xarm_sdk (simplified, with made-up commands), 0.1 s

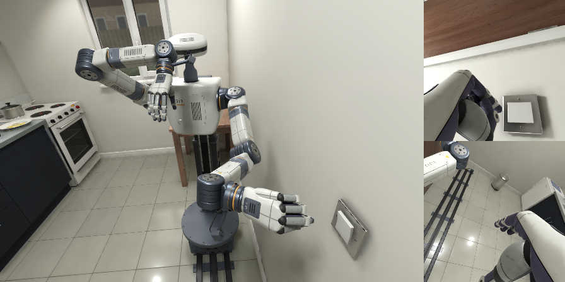R 382 6 1287, 0 0 -100, 100 0 0, 96, tips 15 -12 123, 21 106 124, 4 106 125, -13 107 122, -28 104 102. L 718 438 1173, -28 93 -24, -84 -36 -40, 0, tips 21 -44 80, 17 -48 125, 6 -43 75, -10 -40 66, -22 -39 60. Base. Camera 1036 323 1532, -85 -21 -47, -20 98 -7
right.set_servo_cartesian([382.0, 5.5, 1287.4, -180.0, 0.0, 90.0])
right.set_gripper_position(850)
right.move_thumb(14.9, -12.0, 123.1)
right.move_index(21.1, 105.7, 124.2)
right.move_middle(3.9, 106.3, 125.3)
right.move_ring(-12.5, 106.7, 121.6)
right.move_little(-28.1, 104.4, 102.2)
left.set_servo_cartesian([718.1, 437.9, 1173.3, -120.9, 62.0, -10.9])
left.set_gripper_position(0)
left.move_thumb(20.8, -44.1, 80.2)
left.move_index(17.2, -47.9, 124.6)
left.move_middle(6.0, -43.5, 74.5)
left.move_ring(-9.9, -39.9, 66.0)
left.move_little(-22.0, -38.7, 59.8)
base.move(0.0, 0.0, 0.0)

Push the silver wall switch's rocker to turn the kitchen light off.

right.set_servo_cartesian([381.9, 5.7, 1287.4, -180.0, 0.0, 90.0])
left.set_servo_cartesian([716.9, 444.3, 1171.8, -121.3, 62.0, -11.4])
left.move_thumb(20.7, -44.0, 80.0)
left.move_index(16.8, -47.6, 124.7)
left.move_ring(-9.9, -39.9, 65.9)
left.move_little(-22.4, -38.3, 60.1)
base.move(0.1, 0.0, 0.0)
